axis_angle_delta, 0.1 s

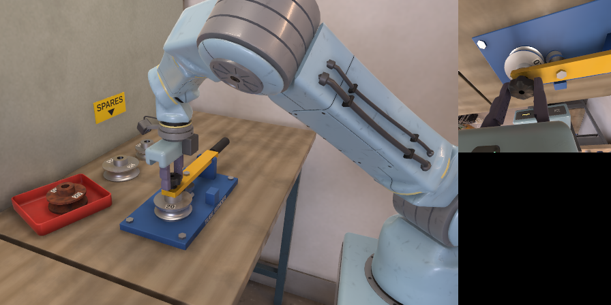R 534 -17 94, 0 0 -100, -5 -100 0, 37. Base. Camera 227 547 446, 30 -86 -42, -94 -34 4

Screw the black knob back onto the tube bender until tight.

position: -0.9 0.2 0.0; rotation: 0.00 0.02 -1.00 28.5; gripper: 0.0
base: 0.0 0.0 0.0
